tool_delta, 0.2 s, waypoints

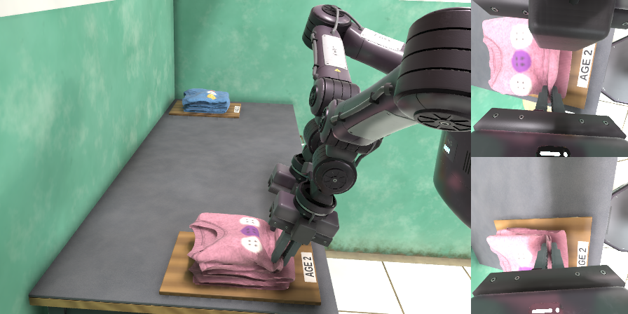R 104 471 820, -34 94 2, 94 34 -5, 7. L 98 471 709, -33 93 18, 94 34 -5, 7. Base. Camera 1317, 1 37 93, 100 -3 0

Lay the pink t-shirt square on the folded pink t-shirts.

R501501499501500500515 L500500501501499499515 B500500500
